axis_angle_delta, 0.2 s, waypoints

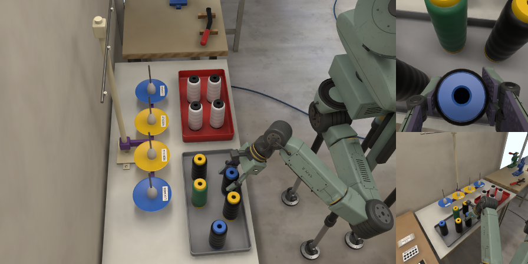R 590 127 89, 52 2 -85, 4 -100 0, 49. Camera 831 742 1249, -12 -57 -81, -98 18 2

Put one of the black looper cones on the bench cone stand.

position: 0.0 0.0 0.0; gripper: 4.0
